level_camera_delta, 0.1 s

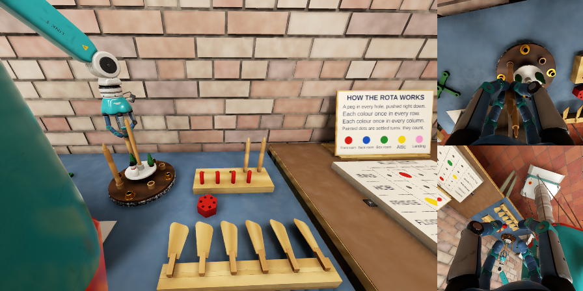R 368 -88 -150, -20 91 36, -96 -11 -26, 40, tips 0 -26 123, 27 0 123, 0 27 123, -27 0 123. L -335 206 483, 0 100 0, 79 0 62, 10, tips 0 10 123, 10 0 123, 0 -13 123, -13 0 123. Base. Head 46 28. Camera 1168, 0 47 88, 100 0 0

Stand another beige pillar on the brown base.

R500500500500500500501t500500500i501500500m500500500r500500500 L500503501498500500490t500484490i477499484m498526482r525499482 B500500500
